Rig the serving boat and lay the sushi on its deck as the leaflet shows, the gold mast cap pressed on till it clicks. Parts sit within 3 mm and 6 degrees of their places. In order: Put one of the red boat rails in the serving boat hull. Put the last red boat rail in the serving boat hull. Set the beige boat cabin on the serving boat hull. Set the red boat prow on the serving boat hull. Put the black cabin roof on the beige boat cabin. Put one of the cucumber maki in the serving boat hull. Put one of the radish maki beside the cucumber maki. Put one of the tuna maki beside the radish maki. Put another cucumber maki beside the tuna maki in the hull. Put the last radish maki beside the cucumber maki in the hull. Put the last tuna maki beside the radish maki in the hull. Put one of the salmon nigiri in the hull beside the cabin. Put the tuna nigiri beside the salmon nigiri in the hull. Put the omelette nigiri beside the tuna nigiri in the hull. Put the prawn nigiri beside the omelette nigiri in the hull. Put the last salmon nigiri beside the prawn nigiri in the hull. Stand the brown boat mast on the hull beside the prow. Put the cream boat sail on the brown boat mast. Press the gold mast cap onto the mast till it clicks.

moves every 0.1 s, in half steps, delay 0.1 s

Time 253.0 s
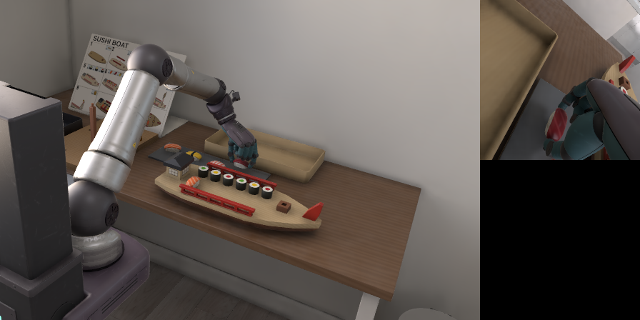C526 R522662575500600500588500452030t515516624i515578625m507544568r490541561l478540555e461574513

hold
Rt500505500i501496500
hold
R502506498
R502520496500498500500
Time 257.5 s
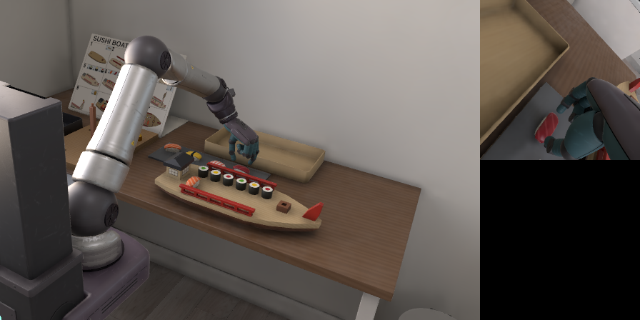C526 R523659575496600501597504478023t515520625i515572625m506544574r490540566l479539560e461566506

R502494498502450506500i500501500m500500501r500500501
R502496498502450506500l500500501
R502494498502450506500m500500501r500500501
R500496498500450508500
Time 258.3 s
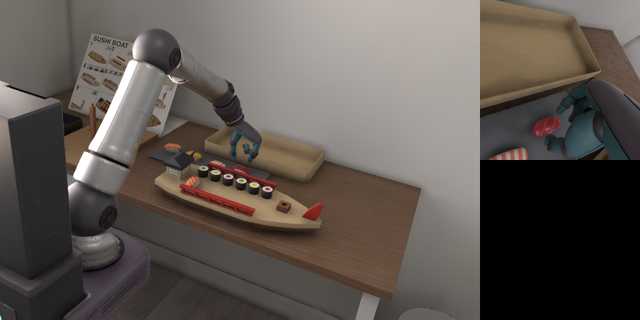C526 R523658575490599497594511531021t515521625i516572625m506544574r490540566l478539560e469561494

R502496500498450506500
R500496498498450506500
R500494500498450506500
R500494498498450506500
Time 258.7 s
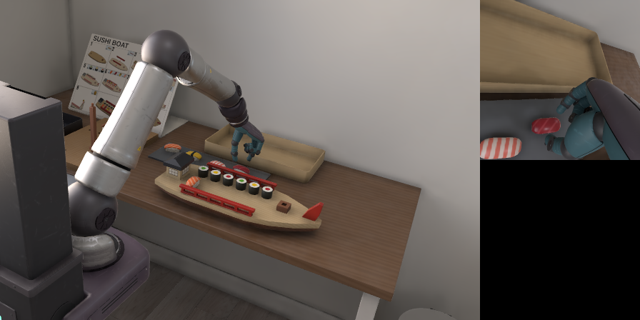C526 R523658575488599492583514554021t515521625i516572625m506544574r490540566l478539560e475561490

R500496500496450506500
R502496500496450504500
R500496500496452504500
R500496500496456504500
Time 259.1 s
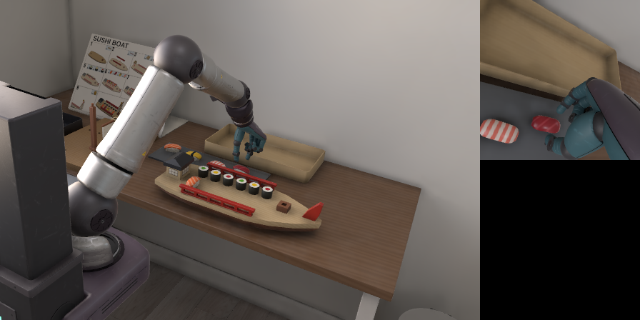C526 R523657575488598487565518574021t515521625i516572625m506544574r490540566l478539560e482562486

R500496498496462504500
R500500498498470504500
R500508498498480502500
R500516498
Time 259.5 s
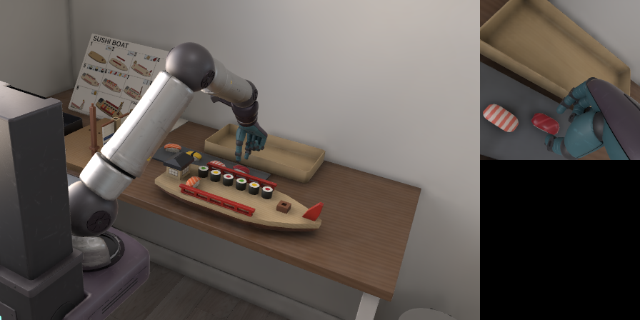C526 R523657574490598482549521585021t515521625i516572625m506544574r490540566l478539560e487565484

hold
R500510498
hold
R500500498
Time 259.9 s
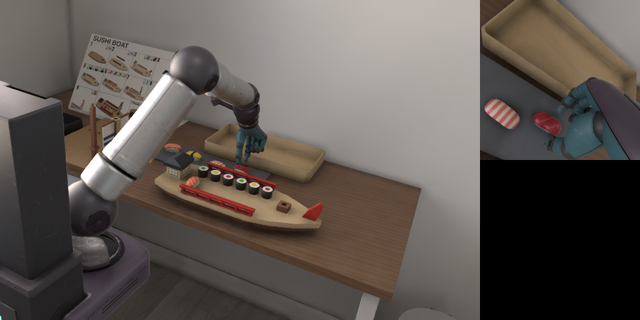C526 R523659574490598481546521586021t515521625i516572625m506544574r490540566l478539560e488565484

hold
hold
R500514500
R500528500
R500538500
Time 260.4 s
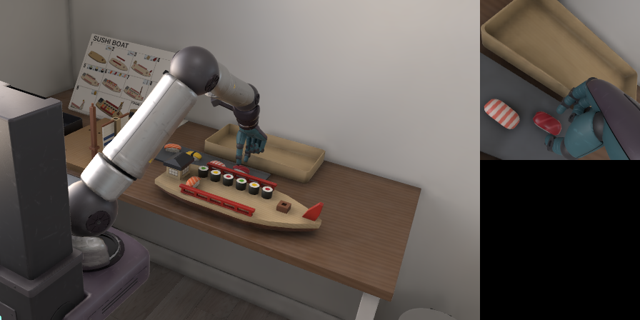C526 R523661575490598482546521586021t515521625i516572625m506544574r490540566l478539560e488566485

R498538498
R498526498
R498514498
hold
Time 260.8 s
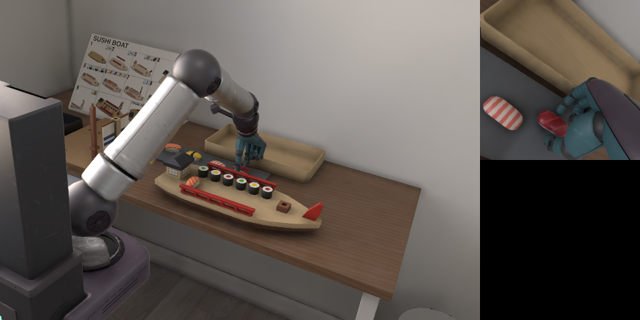C526 R523666575490598481546521586021t515521625i516572625m506544574r490540566l478539560e489567486

hold
hold
Rt500506500i500496500
hold
Ri500496500
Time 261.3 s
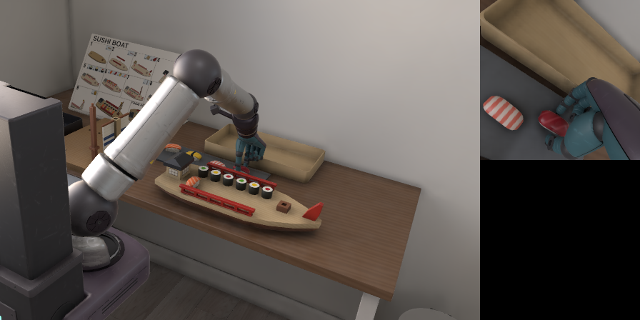C526 R523666575490598481546521586016t515525625i516569625m506543574r490540566l478539560e489568486

Rt500505500i500496500
Rt500505500i500496500
Rt500505500i500496500
Rt500502499i500498499
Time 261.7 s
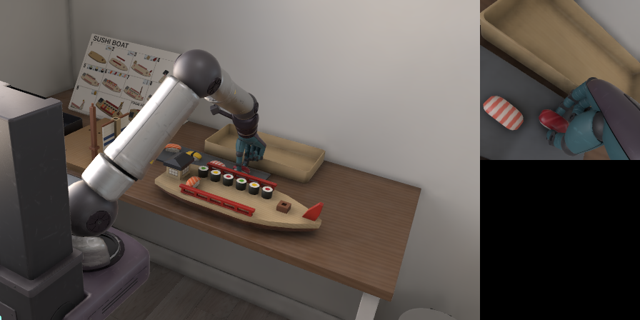C526 R523666575490598482546521586011t515529625i516566626m506543574r490540566l478539560e489568486

Rt500504499i500496499m500500498r500500498l501500498
R500496498t500506499i500494499m500500497r500500497
R498480498m500500497l501500497
R498460496t500505499m500500497r500500497e497490484
R496442492502510500500m500500497l500501498
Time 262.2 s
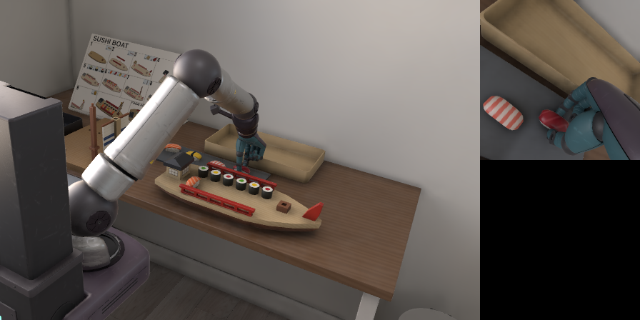C526 R523665575490598481546521586009t515530625i515565626m507544571r490540563l479539557e489567485

R493434484500520500500r500501498
R489436473500532500500
R484442465500542500500
R480450457500548500500
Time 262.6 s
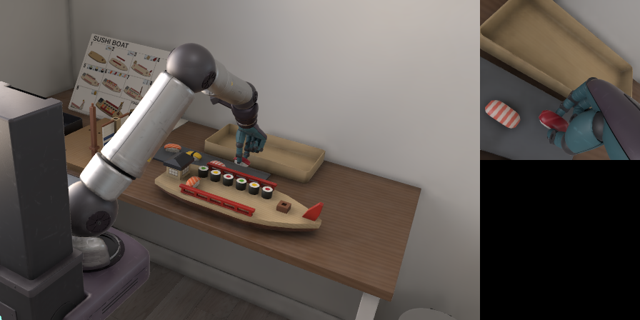C526 R522656572488598483555521581009t515530625i515565626m507544569r490541561l479540555e483561482

R478458451500552500500
R476466447500552500500
R475472443500552500500
R473478441500552500500
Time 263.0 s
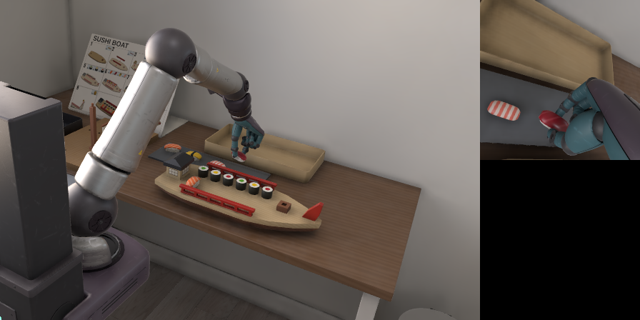C526 R518649565484598487575521563009t515531625i515565626m507544569r490541561l479540555e473555479

R471482439500552500500
R471486439500552500500
R471490439500552500500
R471494439498552500500
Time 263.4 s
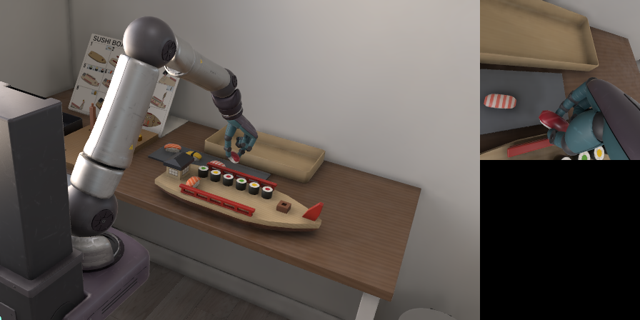C526 R514647556481598492589521541009t515531625i515565626m507544569r490541561l479540555e464550475

R471496437498552500500
R469496437498552500500
R469496437500552500500
R469496437500552500500
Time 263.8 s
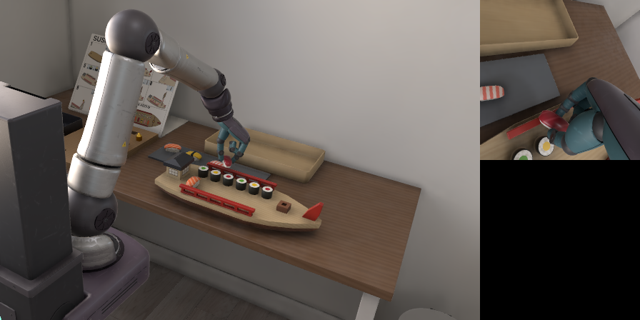C526 R509646547479598497597521514009t515531625i515565626m507544569r490541561l479540555e457548471

R471498437500552500500
R471502437500552500500
R469504439500552500500
R469510439498552500500
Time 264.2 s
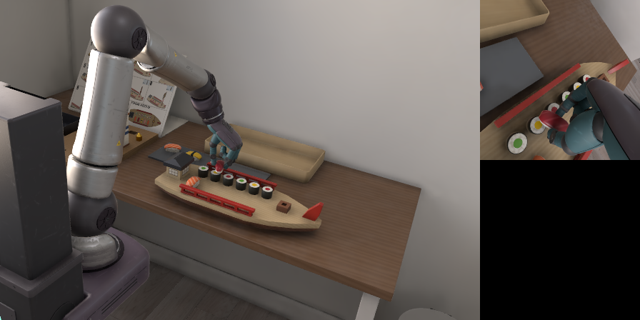C526 R505646538480598503597521487009t515531625i515565626m507544569r490541561l479540555e453546468

R471514441498550500500
R476524449498542500500
R482530461500530500500
R487526475500518500500
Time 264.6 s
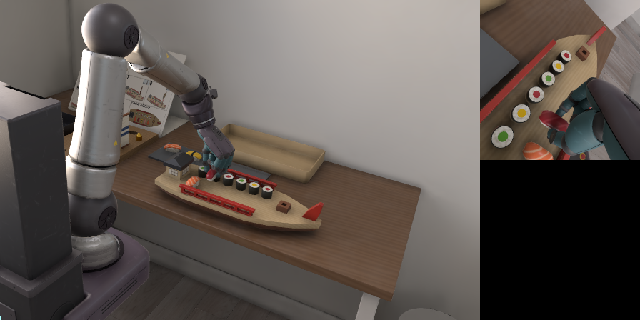C526 R500649530481598508591520463009t515531625i515565626m507544569r490541561l479540555e451546466

hold
R498506494500504502500
hold
hold
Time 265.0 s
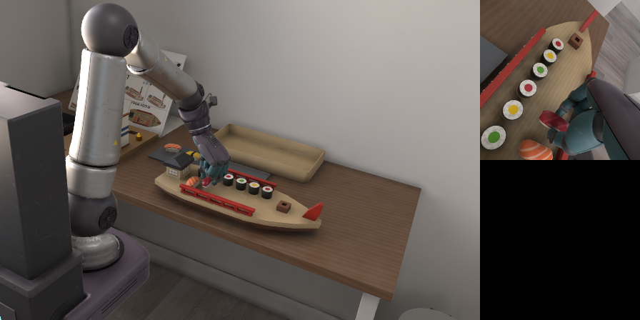C526 R499652528482598509588520458009t515531625i515565626m507544569r490541561l479540555e451546466

hold
R498512498
R498524498500498500500
R498530498
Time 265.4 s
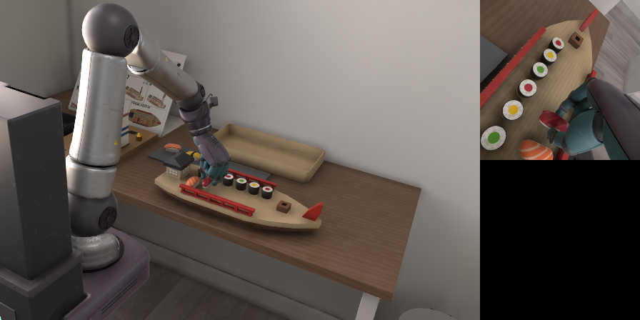C526 R499653528481598509588521458009t515531625i515565626m507544569r490541561l479540555e451546467

R500526498
R500516498
R500508498
hold
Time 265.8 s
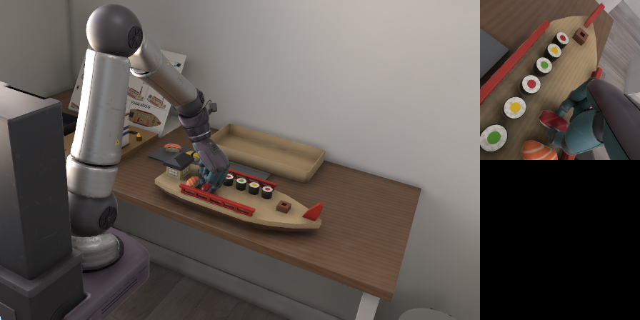C526 R499656528481598509588521458009t515531625i515565626m507544569r490541561l479540555e452546469

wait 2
Rt499502499i500498499
Rt500499500i500501500
Rt500498500i500502500
Rt500496500i500504500
Rt500493500i500506500m500500501r500500501l500500501
Rt500495500i500504500m500500502r500500502l500500502
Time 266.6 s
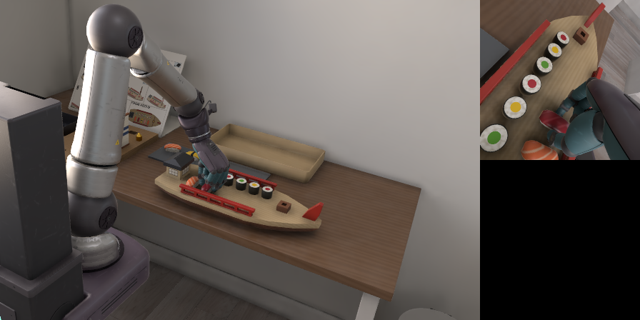C526 R499657528481598509589521458015t515526625i515569625m507544569r490541561l479540556e452546469

Ri500501500m500499503l500499503
Rm500499503r500500502
Rm500500502r500500502
Rm500500502l500500501
Rm500501502r500500502
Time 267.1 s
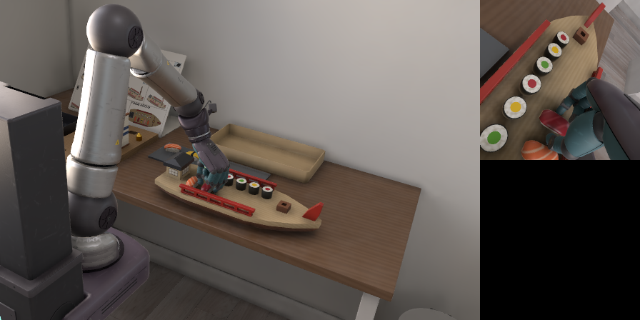C526 R499657528481598509589521458018t515523625i515570625m507543574r490541565l478539559e452546469

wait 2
R500484498
R500468498
R500448502500496500500
R498440508500490500500
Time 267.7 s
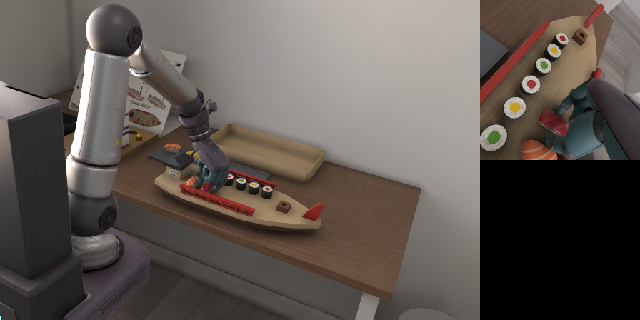C526 R499654528481598509589521458018t515523625i515570625m507544574r490541566l478539559e451546467

R495442526500478500500
R490452544500466500500
R487468561500456500500
R483480571500450500500
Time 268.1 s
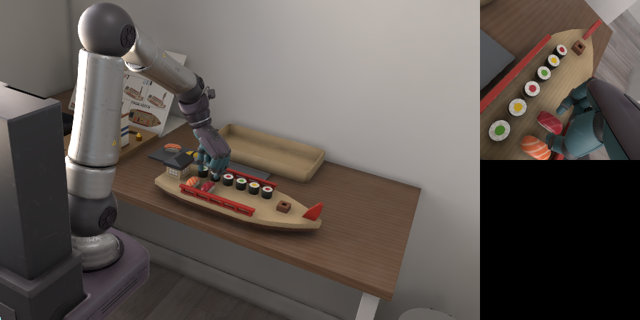C526 R498646532480598506593521469018t515523625i515570625m507544574r490541566l478539559e450545465

R483490575502448500500
R483496577502448500500e521506523
R483498577502448500500
R483500577502450500500
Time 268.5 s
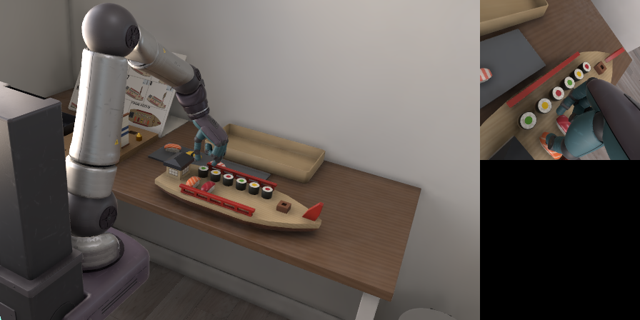C526 R496644543479598501598521495018t515523625i515570625m507544574r490541566l478539559e452546468

R483500577500450500500
R483500575500450500500
R483500577502448500500
R483502575502448500500
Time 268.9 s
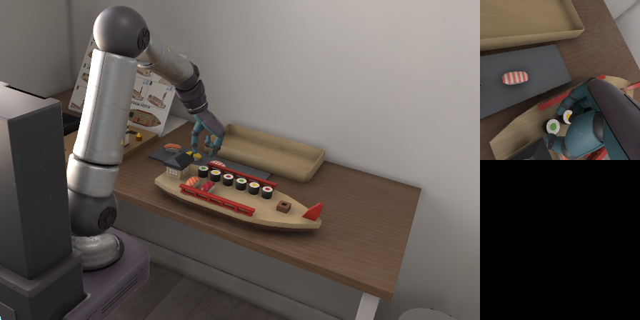C526 R493644555480598495595521521018t515523625i515570625m507544574r490541566l478539559e456548474

R481502575502448500500
R481504575502450500500
R481506577502450500500
R483508575502450500500
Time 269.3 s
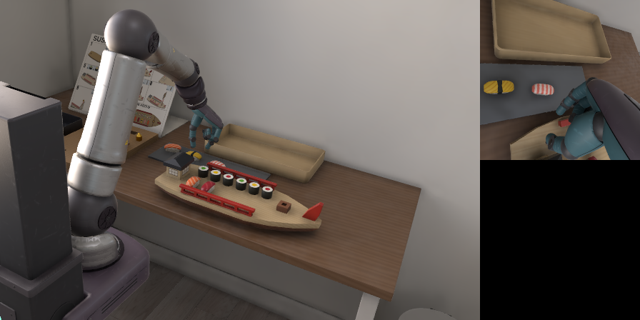C526 R490645567482598490586521547018t515523625i515570625m507544574r490541566l478539559e460551479

R483512575502450500500
R483516573500450500500
R483522571500450500500
R483528569502448500500
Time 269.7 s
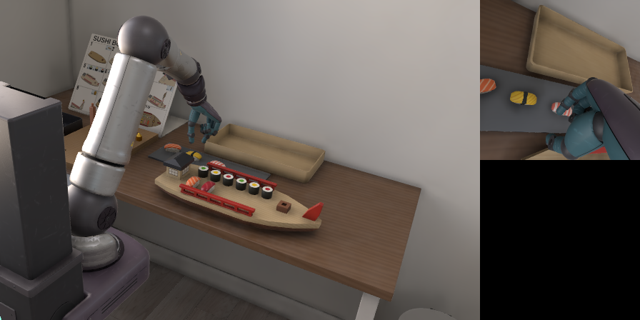C526 R487647579485598485570521568018t515523625i515570625m507544574r490541566l478539559e465555486

R485538561502448500500
R486548553502452500500
R490554540502464500500
R493554526502478500500
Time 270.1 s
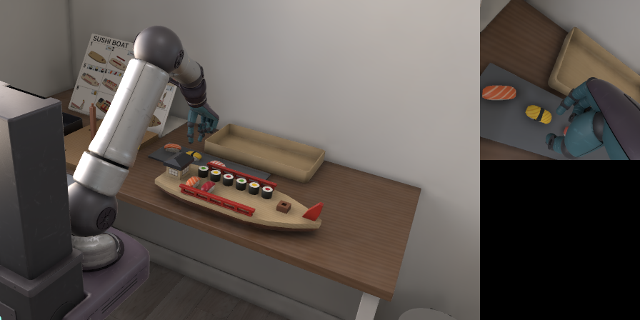C526 R485653588489598482549521584018t515523625i515570625m507544574r490541566l478539559e471561493

R495538512
R498522504
R500508500500498500500
hold
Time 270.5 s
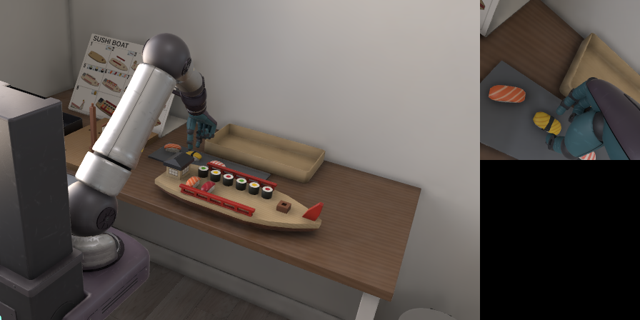C526 R484659591490598482544521588018t515523625i515570625m507544574r490541566l478539559e473563496

hold
hold
R500514498t501498500i500502500
R500528498
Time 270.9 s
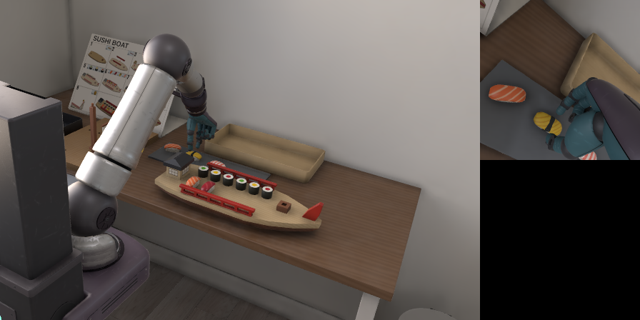C526 R484660591491598482543521588019t515523625i515570625m507544574r490541566l478539559e473564496

R500538496t500498500
R500538496
R500526496e510512508
hold
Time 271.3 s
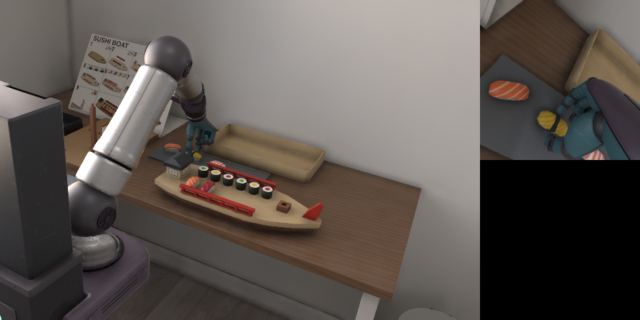C526 R484666591491598481543521588021t515521625i515572625m507544574r490541566l478539559e473565498

hold
hold
hold
Rt500506500i500495500
hold
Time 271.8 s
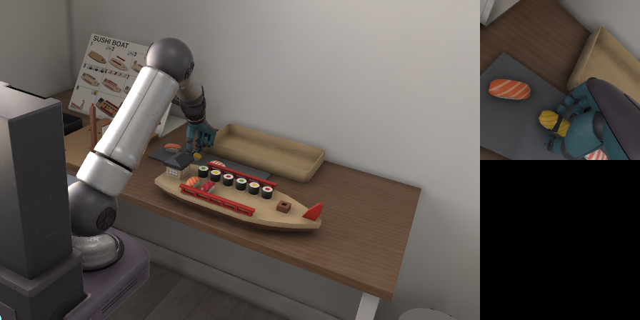C526 R484666591491598481543521588021t515521625i515572626m507544574r490541566l478539559e474566498

Rt500506500i500495500
Rt500505500i500494500
Rt500505500i500495500
Rt500500499i500499500
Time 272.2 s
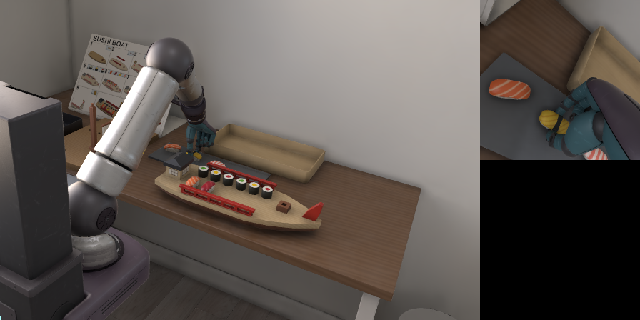C526 R484666591491598481543521588012t515528625i515566626m507544574r490541566l478539559e474566498

Rt500504498i500495498m500500499r500500499
Rm500500497r500500497l501500498
R500496498t500506499i500495499
R502478498m500500497r500500497l501500497
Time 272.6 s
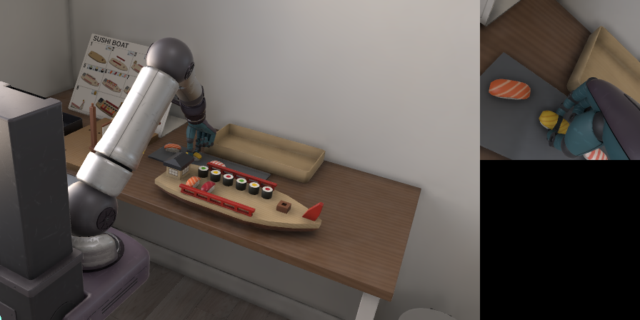C526 R484666591491598481543521588011t515528624i515564625m507544572r490541564l479539558e474566498

R502458494500502500500m500500497r500500497
R507436486500510500500i501495499l500501498
R509426474500522500500
R516428457500534500500
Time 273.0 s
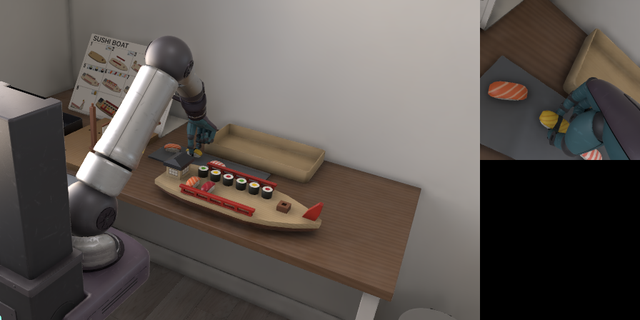C526 R485660590490598482545521587009t515530624i515565626m507544569r490541561l479540555e472563495

R521436443500544500500
R525448431500550500500
R529460423500552500500
R532470419500554500500
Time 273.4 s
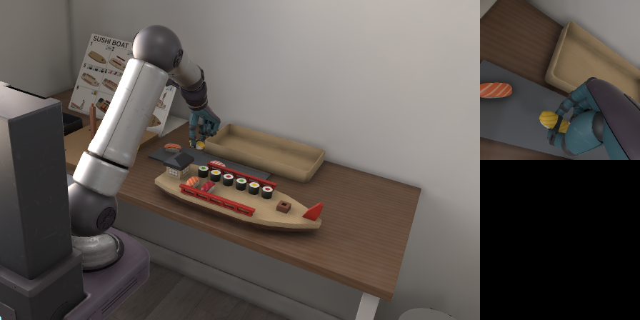C526 R488651582486598484564521574009t515530624i515564626m507544569r490541561l479540555e466556487

R532476415500552500500
R532482413500552500500
R532488413500552500500
R532492413500554500500
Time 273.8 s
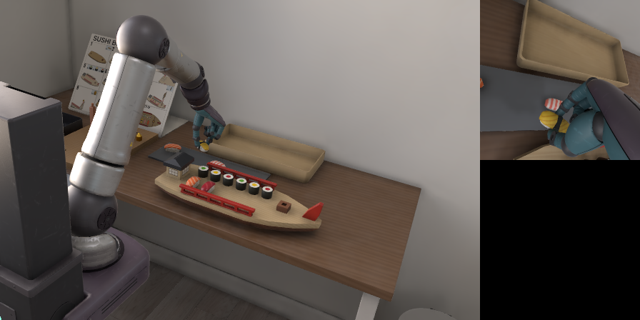C526 R492647570483598489582520554009t515530624i515564626m507544569r490541561l479540555e460551480

R532494411498554500500
R532496411498552500500
R532496411498552500500
R532498411500552500500
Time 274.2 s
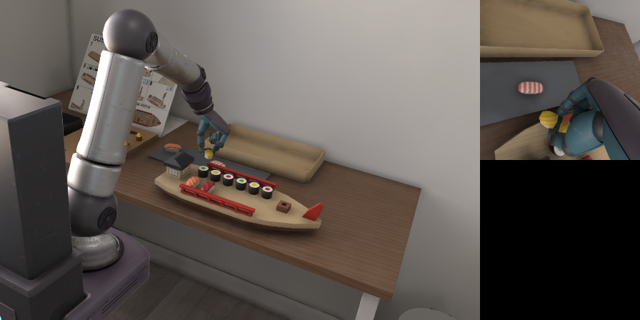C526 R497647557480598494594521528009t515530624i515564626m507544569r490541561l479540555e456548474

R530496413500552500500
R530496413500552500500
R532496413500552500500
R532498411498554500500
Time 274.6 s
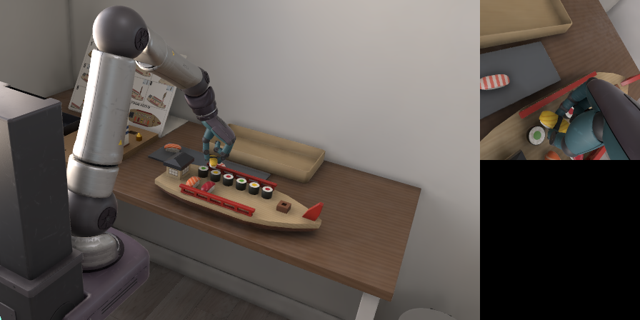C526 R502646544479598500598521502009t515530624i515564626m507544569r490541561l479540555e453547469

R532502411498554500500
R530508413498554500500
R528516417500550500500
R523526429500542500500
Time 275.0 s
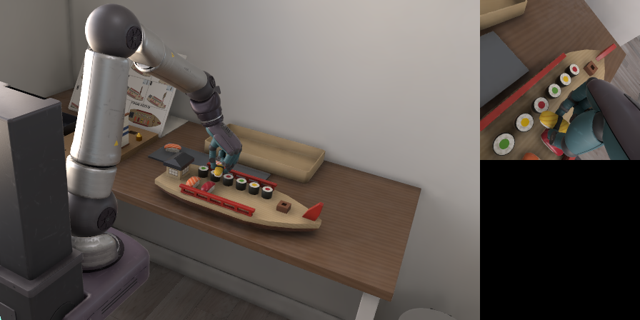C526 R507647531480598506594521474009t515530624i515564626m507544569r490541561l479540555e452546466

R516534447500530500500
R511528466500518500500
Rt501503500m500500499
R502506492
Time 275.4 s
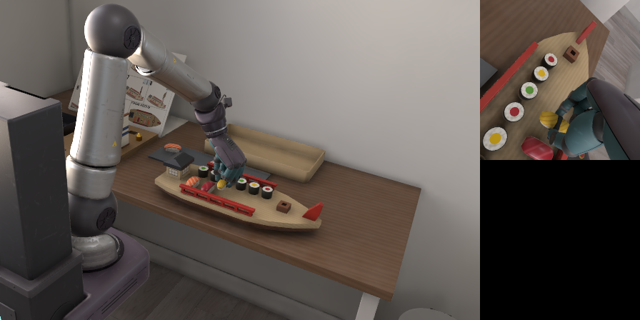C526 R510651523481598509589521459009t515530624i515564626m507544569r490541561l479540555e452546466

hold
hold
hold
R500512498500502500500
